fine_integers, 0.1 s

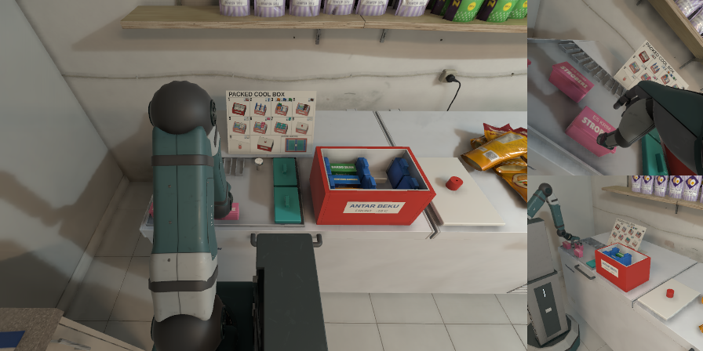R 89 -461 102, 3 -17 -98, -1 -98 17, 38, tips 15 10 125, 15 84 126, 6 43 74. Base. Head -90 48. Camera -60 93 865, 0 -67 -74, -100 0 0
8856,-46117,10227,29676,-66,441,3844,1518,1008,12456,1527,8358,12561,623,4345,7406,0,0,0,-15701,8392

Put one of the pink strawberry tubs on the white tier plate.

8964,-46004,9543,29679,-64,443,4019,1517,878,12451,1531,8455,12557,647,4355,7374,-12,0,-1,-15697,8393
